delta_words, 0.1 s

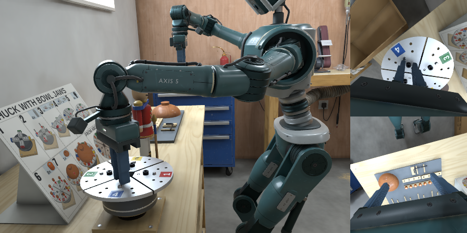R 22 120 1298, 0 100 0, -13 0 -99, 110. L -129 278 574, 0 100 0, -58 0 82, 18. Base. Camera 403, -1 26 97, 100 6 0

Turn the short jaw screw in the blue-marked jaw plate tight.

R right 0 L right 0 ccw 17 B500500500
